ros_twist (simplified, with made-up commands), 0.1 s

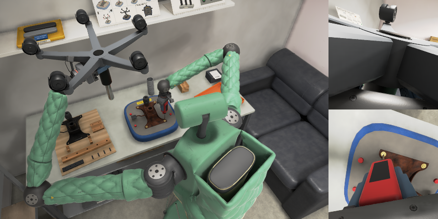R 586 -237 1007, 0 0 -100, -17 98 0, 42. L 532 151 1638, -4 -100 7, -100 4 0, 49. Base. Camera -294 517 2251, 51 -44 -74, -67 -74 -3

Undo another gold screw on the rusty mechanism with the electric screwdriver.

right_twist: {linear: {x: 0.000, y: 0.000, z: 0.000}, angular: {x: 0.00, y: 0.00, z: 0.00}}
right_gripper: {position: 0.032}
left_twist: {linear: {x: 0.000, y: 0.000, z: 0.000}, angular: {x: 0.00, y: 0.00, z: 0.00}}
left_gripper: {position: 0.040}
cmd_vel: {linear: {x: 0.000, y: 0.000}, angular: {z: 0.00}}
